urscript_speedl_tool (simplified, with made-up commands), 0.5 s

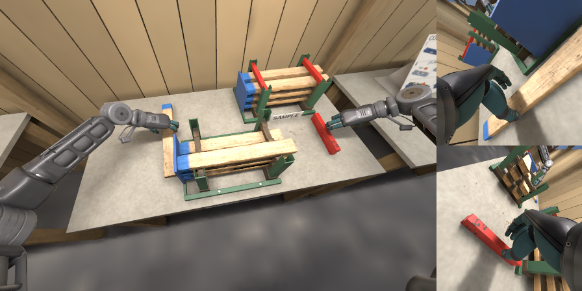R 525 526 403, -3 94 34, -99 0 -11, 31, tips 15 24 124, 24 70 125, 6 70 125, -10 40 66. L -240 547 397, -7 94 32, -98 0 -21, 65, tips 15 -6 124, 23 -87 125, 7 -87 125, -10 -40 66. Base. Head -10 60. Camera 606, 0 87 50, 100 0 0

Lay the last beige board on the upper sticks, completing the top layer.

right: speedl(in_tool([0.001, 0.000, 0.000, 0.00, 0.00, 0.00]), a=5)
right: rq_move(172)
right: set_thumb([0.000, 0.000, 0.000])
right: set_index([0.000, 0.000, 0.000])
right: set_middle([0.000, 0.000, 0.000])
right: set_ring([0.000, 0.000, 0.000])
left: speedl(in_tool([0.004, 0.000, 0.010, 0.00, 0.00, 0.00]), a=5)
left: rq_move(81)
left: set_thumb([0.000, -0.003, 0.000])
left: set_index([0.000, 0.000, 0.000])
left: set_middle([0.000, 0.000, 0.000])
left: set_ring([0.000, 0.000, 0.000])
set_base([0.000, 0.000, 0.000])
set_head([0.00, 0.00])
